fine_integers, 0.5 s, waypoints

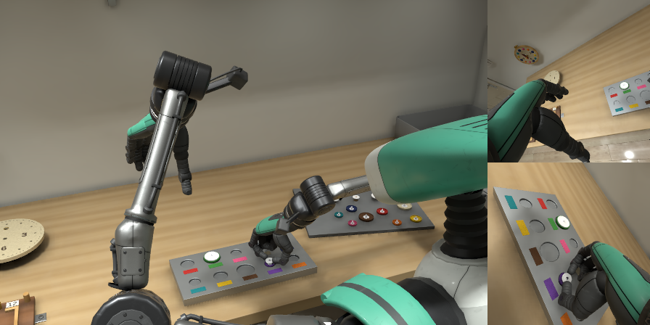R 522 35 862, -1 1 -100, 94 33 0, 5, tips 18 32 107, 18 60 108, 7 44 67, -10 41 59, -21 40 54. L 467 285 1185, 0 0 -100, -100 0 0, 96, tips 15 12 123, 21 -106 124, 4 -106 125, -13 -107 122, -28 -104 102. Base. Camera -242 613 1578, 75 -50 -44, -57 -82 -3
52153,3533,86222,-18133,-25549,-5,529,1799,3191,10672,1848,6014,10804,662,4426,6650,-972,4082,5949,-2148,4031,5396,46737,28454,118508,-22217,22210,-17,9600,1503,1201,12308,2109,-10567,12423,399,-10620,12530,-1254,-10691,12154,-2814,-10437,10222,0,0,0

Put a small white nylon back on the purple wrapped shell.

52162,3537,85941,-18218,-25559,-70,362,1749,3241,10622,1845,5792,10691,663,4384,6653,-986,3999,6043,-2106,4000,5481,46760,28477,118469,-22225,22223,16,9600,1503,1201,12308,2109,-10567,12423,399,-10620,12530,-1254,-10691,12154,-2814,-10437,10222,-8,9,3
